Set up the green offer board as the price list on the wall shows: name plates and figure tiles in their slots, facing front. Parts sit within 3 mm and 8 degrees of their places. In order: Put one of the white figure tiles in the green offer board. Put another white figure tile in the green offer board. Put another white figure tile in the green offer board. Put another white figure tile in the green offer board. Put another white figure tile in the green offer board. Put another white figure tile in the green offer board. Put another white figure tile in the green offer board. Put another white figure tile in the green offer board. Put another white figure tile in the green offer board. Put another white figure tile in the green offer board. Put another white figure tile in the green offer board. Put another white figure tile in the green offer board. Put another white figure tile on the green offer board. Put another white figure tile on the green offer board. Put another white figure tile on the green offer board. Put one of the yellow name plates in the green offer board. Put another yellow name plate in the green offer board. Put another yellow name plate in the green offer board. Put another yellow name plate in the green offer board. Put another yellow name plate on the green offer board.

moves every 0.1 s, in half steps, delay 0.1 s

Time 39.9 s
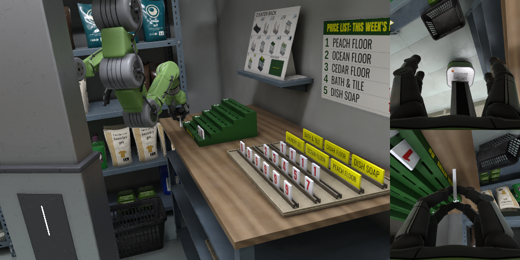C518 R473602608512585551401505516001t518492647i518509647m482506645r482495646e447570502 L397586646500600500598500482126t518574647i518426647m482426647r482574647e371534574

R487534492533522498500i499483492
R494532492530520498500t500511495i499483492
R496530491530520498500i499483492
R497524492526518498500i499483492
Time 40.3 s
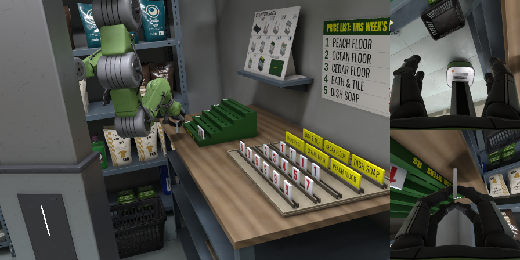C518 R471608607523571566405501532001t519492647i518509647m482506645r482495646e445571488 L397586646500600500598500482126t518574647i518426647m482426647r482574647e371534574

R498516494519512499500i499483492
Ri499483492
R499502498504502499500i499483492
Ri499483492
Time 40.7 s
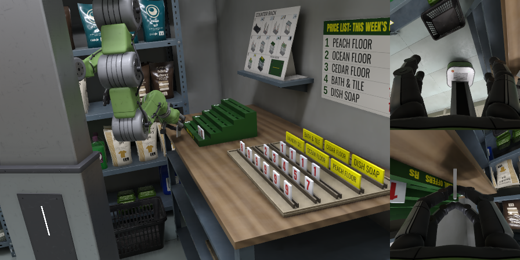C518 R471611607528563572408497539001t519492647i518509647m482506645r482495646e445571485 L397586646500600500598500482126t518574647i518426647m482426647r482574647e371534574

Ri499484492
hold
R499504498496498495500
R498508501494498492500
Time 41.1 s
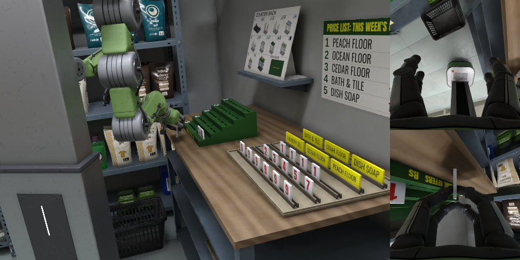C518 R471612607529563572408498539001t519492647i518509647m482506645r482495646e445572485 L397586646500600500598500482126t518574647i518426647m482426647r482574647e371534574

R497508502497498492500
R497506500
R496506495500500500500
R497504492
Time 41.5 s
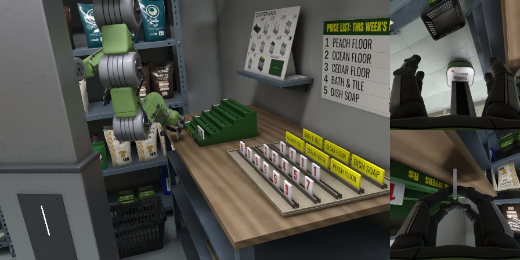C518 R470614607531563571407502538001t519492647i518509647m482506645r482495646e445572485 L397586646500600500598500482126t518574647i518426647m482426647r482574647e371534574

R498502494497500502500
R499502496494500502500
R500500500488500504500
R501500502483500507500
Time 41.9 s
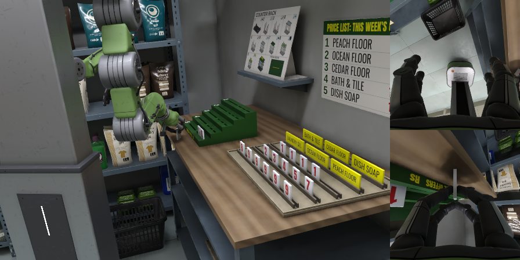C518 R470615606530566569407502538001t519492647i518509647m482506645r482495646e445572487 L397586646500600500598500482126t518574647i518426647m482426647r482574647e371534574

R502502503477500509500
R501502504474500512500
R502500506471500514500
R504502505469500512500
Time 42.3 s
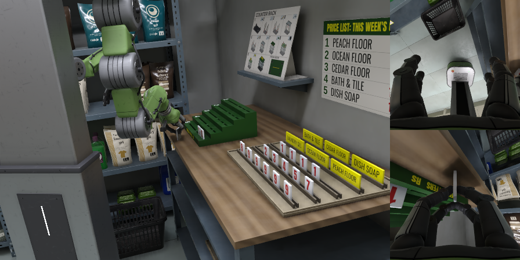C518 R470615607524579556407502537001t519492647i518509647m482506645r482495646e446571497 L397586646500600500598500482126t518574647i518426647m482426647r482574647e371534574

R501502504469500512500
R501502504469500512500
R502504503468500514500
R504504505468500514500
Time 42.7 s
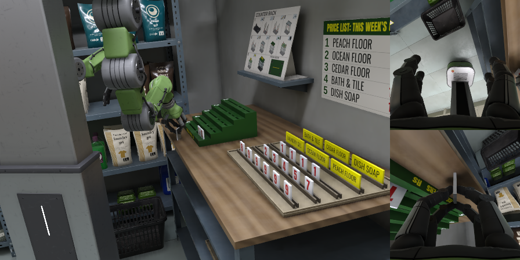C518 R471616608516591537407502537001t519492647i518509646m482506645r482495646e448569511 L397586646500600500598500482126t518574647i518426647m482426647r482574647e371534574

R502504506469500512500
R501504504469502512500
R502504503471502511500
R501504502474500512500
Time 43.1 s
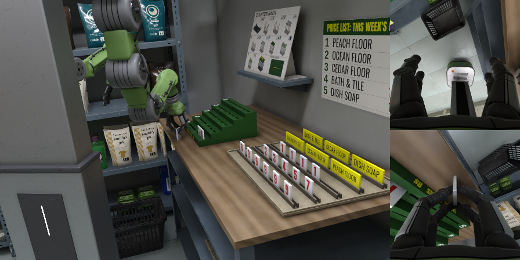C518 R471617608507599515407501537001t519492647i518509646m482506645r482495646e452564525 L397586646500600500598500482126t518574647i518426647m482426647r482574647e371534574

R501502502477500512500
R501502502480500510500
R500502500485500506500
R500500500490500503500
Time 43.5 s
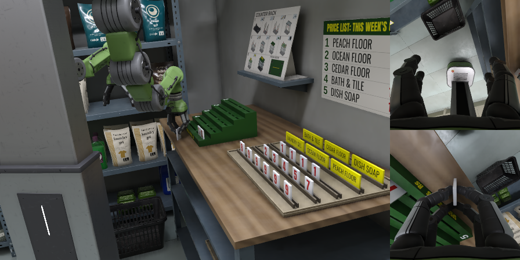C518 R471618609500600499407500537001t519492647i518509646m482506645r482495646e454560534 L397586646500600500598500482126t518574647i518426647m482426647r482574647e371534574

hold
hold
hold
Rt500509496i500488496m500491496r500509496
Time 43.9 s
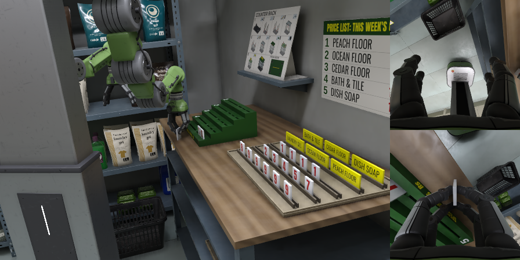C518 R471618609499600495407501537001t519492647i518509646m482506645r482495646e455559536 L397586646500600500598500482126t518574647i518426647m482426647r482574647e371534574

Rt500503499i500496499m500497499r500503499
Rt500499500i500501500m500501500r500499500
Rt500498500m500501500r500499500
Rt500498500i500501500m500502500r500498500
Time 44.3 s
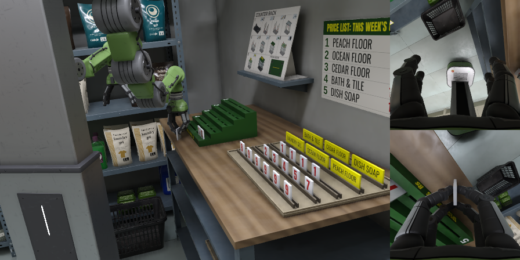C518 R471618609499600496407501537004t519491647i518510647m482507646r482493646e455559536 L397586646500600500598500482126t518574647i518426647m482426647r482574647e371534574

Rt500498500i500502500m500502500r500498500
Rt500494500i500506500m500506500r500494500
Rt500494499i500507499m500507500r500492500
Ri500504499m500507500
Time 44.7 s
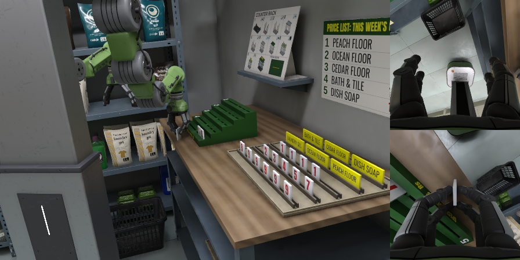C518 R471618609499600496407501537011t519486647i518514647m482510646r482490646e455559536 L397586646500600500598500482126t518574647i518426647m482426647r482574647e371534574

Ri500502500m500504501
hold
hold
Rm500501500
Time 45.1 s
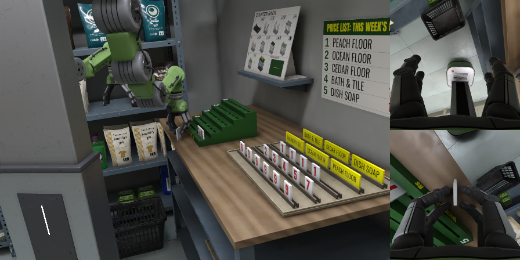C518 R471618609499600496407501537018t519483646i518517647m482516647r482484646e455559536 L397586646500600500598500482126t518574647i518426647m482426647r482574647e371534574

hold
R499496498
R500490500503500500500
R500484500506502498500
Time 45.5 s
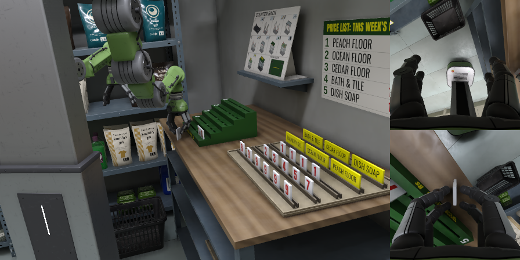C518 R471618609499600496407501537018t519483646i518517647m482517647r482484646e455559536 L397586646500600500598500482126t518574647i518426647m482426647r482574647e371534574

R500482500506504498500
R500486500506502498500
R500492500
hold
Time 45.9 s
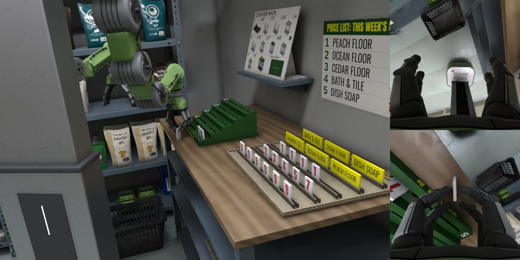C518 R471615609500600500408500538018t519483646i518517647m482517647r482484646e454560534 L397586646500600500598500482126t518574647i518426647m482426647r482574647e371534574

hold
Rt500502500i500497500m500497500r500502500
Rt500504500i500495500m500495500r500504500
Rt500504500i500495500
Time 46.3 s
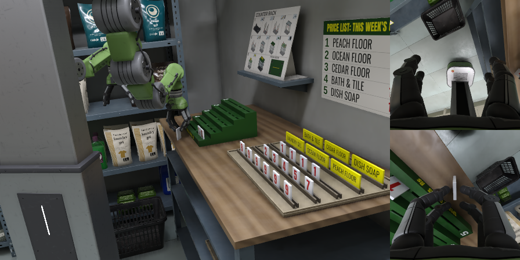C518 R471615610500600500408500538016t519484646i518516647m482516647r482485646e454559534 L397586646500600500598500482126t518574647i518426647m482426647r482574647e371534574

Rt500504500i500495500m500495500r500504500
Rt500504500i500495500m500495500r500504500
Rt500504500i500495500m500495500r500504500
Rt500504500i500494500m500495500r500504500
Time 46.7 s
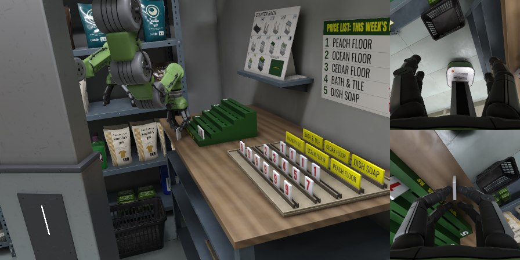C518 R471615610500600500408500538005t519489646i518510647m482510647r482489646e454559534 L397586646500600500598500482126t518574647i518426647m482426647r482574647e371534574

Rt500499500i500499499m500495500r500504500
Ri500500499r500504500
Rt500503499i500495498m500497499r500502499
Rt500508497i500489496m500492495r500507496
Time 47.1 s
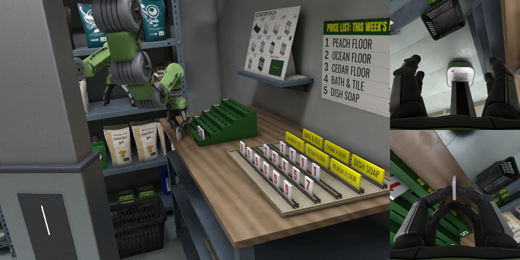C518 R471615610500600500408500538005t519489647i518509647m482506647r482492647e454559534 L397586646500600500598500482126t518574647i518426647m482426647r482574647e371534574

Rt500512495i500483493m500487492r500513493
Ri500483492m500486492r500514493
Rt500511495
Rm500487494
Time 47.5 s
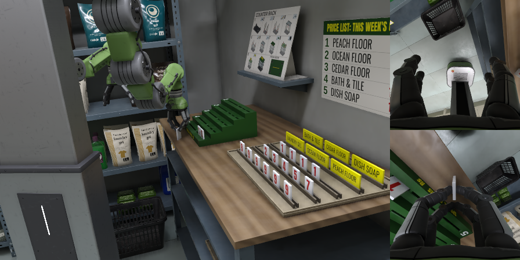C518 R471615610500600500408500538001t519491646i518507647m482505646r482493646e454560534 L397586646500600500598500482126t518574647i518426647m482426647r482574647e371534574

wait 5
R499496498
R499488498
R499480498
R499466498
R498460497
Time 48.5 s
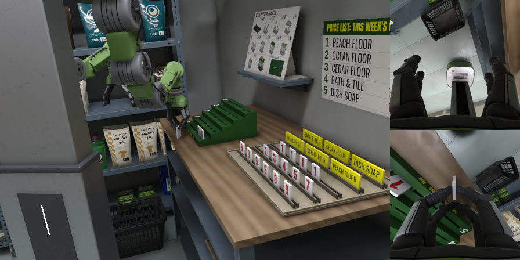C518 R471611610500600500408500538001t519491646i518507647m482505646r482493646e454559534 L397586646500600500598500482126t518574647i518426647m482426647r482574647e371534574

R499472498
R500488497
hold
hold
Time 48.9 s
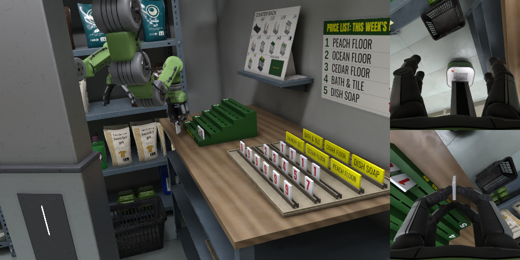C518 R471607610500600500408500538001t519491646i518507647m482505646r482493646e455558535 L397586646500600500598500482126t518574647i518426647m482426647r482574647e371534574

R506492498500486500500
R516484495500470500500
R530484493500464500500
R541488492500464500500
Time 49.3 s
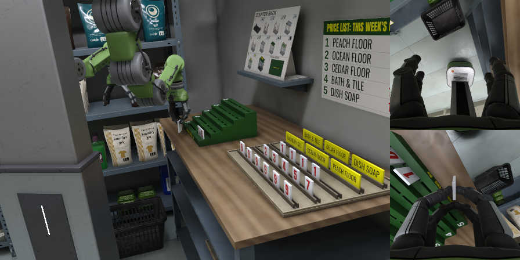C518 R475605609500600500402500522001t519491646i518507647m482505646r482493646e456557535 L397586646500600500598500482126t518574647i518426647m482426647r482574647e371534574

R549488492499464498500
R553488491499466498500
R549490492500466500500
R540492493500464500500
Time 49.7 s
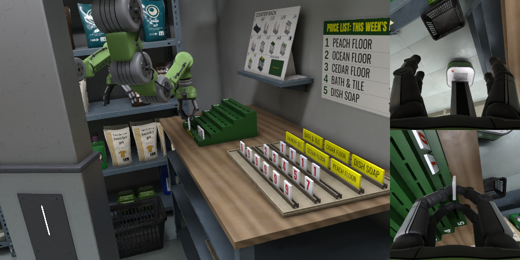C518 R486603608500600500400500495001t519491646i518507647m482505646r482493646e460554536 L397586646500600500598500482126t518574647i518426647m482426647r482574647e371534574

R528498494500464497500
R518504497500466497500
R508504497500480500500
R500502497500494500500
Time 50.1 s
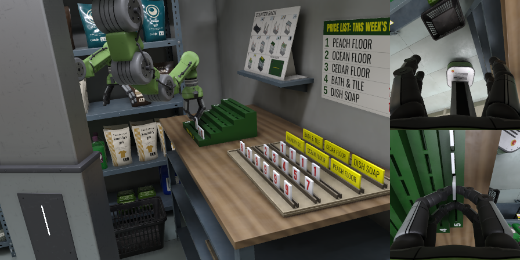C518 R491604607500600500404500473001t519491646i518507647m482505646r482493646e462553536 L397586646500600500598500482126t518574647i518426647m482426647r482574647e371534574

hold
hold
hold
R499500498
R497506500
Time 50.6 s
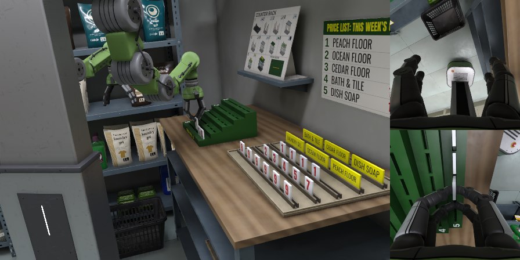C518 R491604607501600500404501473001t519491646i518507647m482505646r482493646e462553536 L397586646500600500598500482126t518574647i518426647m482426647r482574647e371534574

R497510500
R497510500500498497500
R499510498
R498508497
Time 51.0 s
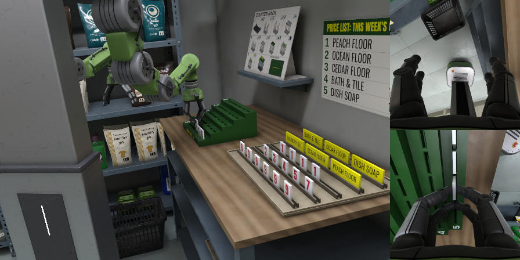C518 R490607608502600500404502472001t519491646i518507647m482505646r482493646e461554536 L397586646500600500598500482126t518574647i518426647m482426647r482574647e371534574

R498508497
R499510498
R499510498
R499510498
